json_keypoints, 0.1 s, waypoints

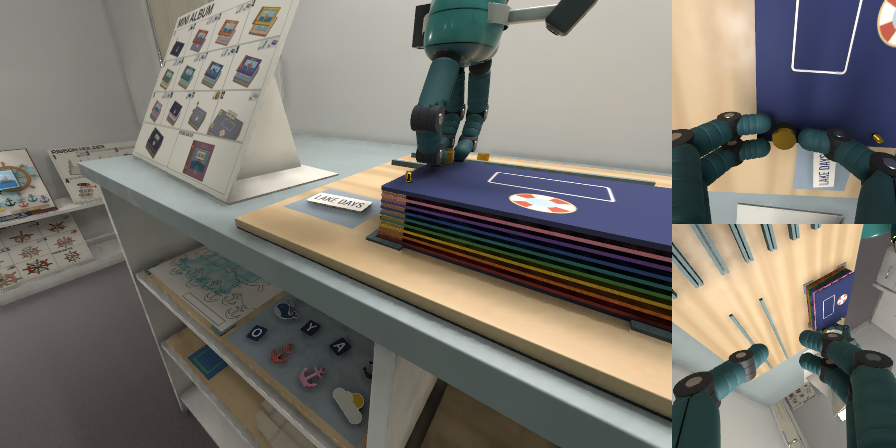R 517 -361 1016, -6 59 -80, -73 52 44, 27, tips 0 -23 145, 12 22 146, -12 21 146. L 477 -18 837, 0 0 -100, -91 40 0, 21, tips 0 20 129, 12 -18 131, -12 -18 131. Base. Head 13 25. Camera 180 21 899, 88 21 -42, 23 -97 0
{"right": {"points": [524.4, -432.0, 1112.1, 534.2, -373.1, 1005.4, 499.8, -348.4, 1026.3], "thumb": [0.0, -22.8, 145.3], "index": [11.5, 21.6, 146.4], "middle": [-11.5, 21.4, 146.2]}, "left": {"points": [476.5, -18.1, 957.4, 457.9, -9.8, 837.3, 495.8, -26.5, 837.4], "thumb": [0.0, 20.2, 129.2], "index": [11.5, -18.2, 130.5], "middle": [-11.5, -18.4, 130.8]}, "base": [0.0, 0.0, 0.000], "head": [0.232, 0.434]}

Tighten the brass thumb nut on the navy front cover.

{"right": {"points": [524.1, -432.6, 1112.3, 533.8, -373.0, 1006.0, 499.7, -348.7, 1026.8], "thumb": [0.0, -22.9, 145.0], "index": [11.5, 21.7, 146.3], "middle": [-11.5, 21.5, 146.2]}, "left": {"points": [476.5, -18.0, 958.1, 456.1, -15.0, 838.1, 497.4, -21.0, 838.2], "thumb": [0.0, 20.9, 129.3], "index": [11.5, -17.7, 130.4], "middle": [-11.5, -18.5, 130.7]}, "head": [0.235, 0.432]}
